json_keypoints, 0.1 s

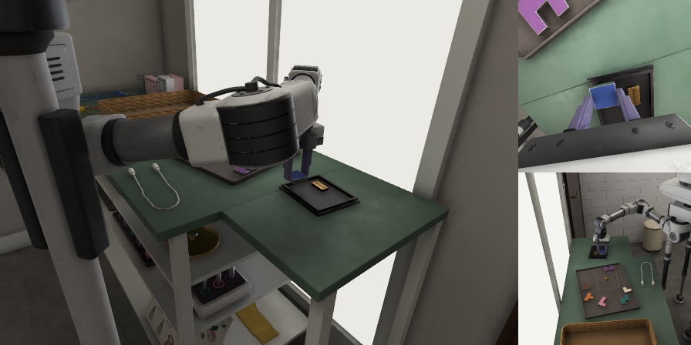R 601 -356 50, 0 0 -100, 73 -68 0, 42. Base. Camera -143 -457 403, 87 23 -43, 27 -96 3
{"arm": {"points": [601.4, -355.9, 169.8, 578.6, -334.3, 49.9, 624.0, -376.8, 49.7]}, "base": [0.0, 0.0, 0.000]}

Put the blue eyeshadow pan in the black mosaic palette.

{"arm": {"points": [600.6, -359.8, 161.2, 579.9, -340.2, 41.2, 621.1, -378.8, 41.1]}}
